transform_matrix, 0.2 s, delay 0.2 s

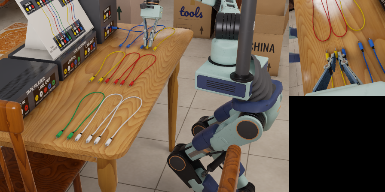R 476 -141 788, -9 41 -91, 98 19 -1, 11. Base. Camera -494 1634 1571, 43 -77 -47, -88 -48 -1
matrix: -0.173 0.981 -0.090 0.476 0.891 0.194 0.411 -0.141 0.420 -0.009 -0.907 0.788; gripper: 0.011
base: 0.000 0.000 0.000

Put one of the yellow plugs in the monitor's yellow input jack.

matrix: 0.174 0.981 0.082 0.513 0.889 -0.192 0.416 -0.149 0.424 0.000 -0.906 0.841; gripper: 0.000
